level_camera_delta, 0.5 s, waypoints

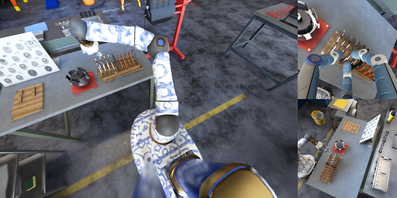R -353 421 567, -30 79 53, 84 -4 54, 20, tips 0 -18 147, 15 9 147, -16 9 147. Base. Camera 688, 0 88 47, 100 0 0

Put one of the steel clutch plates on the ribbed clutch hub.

R493508473485512499501t500499500i500500500m500500500 B500500500
